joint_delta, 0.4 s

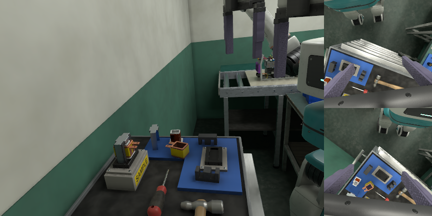R joints 157 33 -114 92 -35 105 -125, 334 -164 315, 0 0 -100, 0 100 0, 128. L joints 150 22 -111 88 -36 99 -121, 361 90 288, 0 0 -100, 0 100 0, 128. Torso joints 379. Base. Camera 755 447 429, -22 -91 -35, -95 28 -12

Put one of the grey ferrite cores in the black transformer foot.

R465449444496488413771457 L499500500499500500499500 B500500500
